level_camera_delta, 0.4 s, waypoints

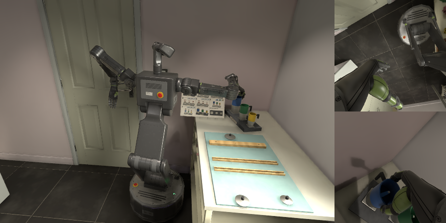R 643 618 1644, 0 100 1, 96 0 26, 71, tips 15 5 124, 24 92 125, 7 91 125, -10 41 57, -22 42 51. L -429 623 1513, 12 30 -95, 19 -94 -27, 96, tips 15 12 123, 21 -106 124, 4 -106 125, -13 -107 122, -28 -104 102. Base. Camera 785, 1 42 91, 100 -2 0

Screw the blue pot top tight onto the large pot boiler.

R500500500500516501504t500497500i500503500m500503500r500500500l500499500 L500500500 B500500500
